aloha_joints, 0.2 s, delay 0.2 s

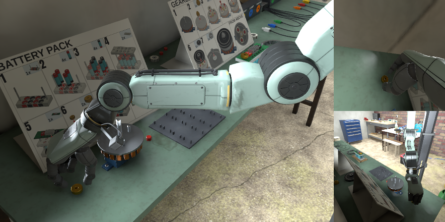R joints -96 32 57 9 -53 -15, -40 693 39, 1 0 -100, -32 95 0, 20, tips 19 29 149, 20 83 150, 8 53 90, -14 49 80. Torso joints 745. Base. Camera -537 393 642, 79 12 -60, 14 -99 -1
[-1.681, 0.554, 0.996, 0.154, -0.924, -0.270, 0.17, 0.019, 0.029, 0.149, 0.020, 0.083, 0.150, 0.008, 0.053, 0.090, -0.014, 0.049, 0.080, 0.745, 0.000, 0.000, 0.000]

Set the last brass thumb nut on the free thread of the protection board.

[-1.680, 0.567, 0.915, 0.164, -0.854, -0.284, 0.17, 0.020, 0.029, 0.149, 0.020, 0.083, 0.150, 0.008, 0.053, 0.090, -0.014, 0.049, 0.080, 0.745, 0.000, 0.000, 0.000]
